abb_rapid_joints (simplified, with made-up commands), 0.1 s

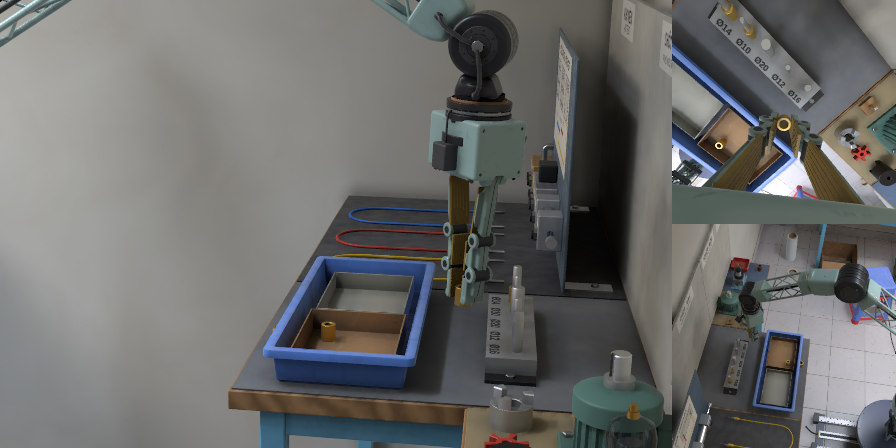R joints 10 54 69 0 59 -44, 977 -159 131, -3 1 -100, 57 -82 -2, 24. Torso joints 162. Camera 974 -1686 609, -11 96 -25, 99 12 1
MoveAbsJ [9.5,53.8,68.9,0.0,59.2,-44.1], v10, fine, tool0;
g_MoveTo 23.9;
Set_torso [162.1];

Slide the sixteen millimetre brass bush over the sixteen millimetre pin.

MoveAbsJ [8.7,56.8,60.0,-0.2,63.0,-44.7], v400, fine, tool0;
g_MoveTo 0.0;
